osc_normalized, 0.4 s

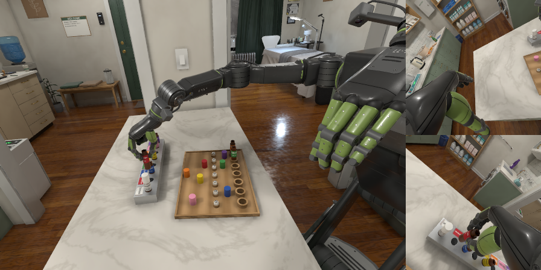R 704 -321 137, 4 -1 -100, 97 -25 4, 13, tips 15 33 124, 24 60 125, 6 61 125, -10 43 56, -22 42 51. L 447 129 336, 0 0 -100, -100 0 0, 96, tips 15 12 123, 21 -106 124, 4 -106 125, -13 -107 122, -28 -104 102. Base. Camera 746 290 511, -33 -81 -48, -91 41 -6

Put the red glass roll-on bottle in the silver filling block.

[0.010, 0.005, -0.230, -0.029, 0.007, 0.000, 1.00, 0.000, -0.006, 0.000, 0.000, 0.006, 0.000, 0.000, 0.000, 0.000, 0.000, 0.000, 0.000, 0.000, 0.000, 0.000, 0.000, 0.000, 0.000, 0.000, 0.000, 0.000, -1.00, 0.000, 0.000, 0.000, 0.000, 0.000, 0.000, 0.000, 0.000, 0.000, 0.000, 0.000, 0.000, 0.000, 0.000, 0.000, 0.000, 0.000, 0.000]
